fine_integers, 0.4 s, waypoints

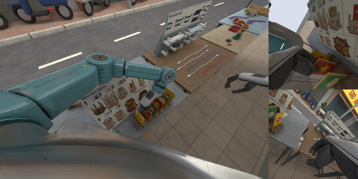R 520 -430 238, 3 -1 -100, 81 59 2, 21, tips 15 29 124, 24 65 125, 6 65 125. L 313 -2 159, -16 -17 -97, 78 -63 -2, 0, tips 15 -39 124, 24 -55 126, 7 -55 125. Base. Head 15 56. Camera 107 19 648, 54 15 -83, 26 -97 0
52001,-42986,23785,14131,27689,163,2128,1496,2860,12397,2396,6486,12504,593,6489,12497,31307,-213,15902,27419,13197,-3316,43,1537,-3944,12402,2446,-5481,12577,684,-5493,12548,0,0,0,2633,9779

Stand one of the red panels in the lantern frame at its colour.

52015,-42995,23775,14133,27689,162,2204,1506,2856,12404,2399,6492,12502,589,6495,12495,30996,-21,18887,27284,13093,-3104,46,1602,-4504,12215,2348,-5158,12444,646,-5195,12405,2,1,1,2612,9779
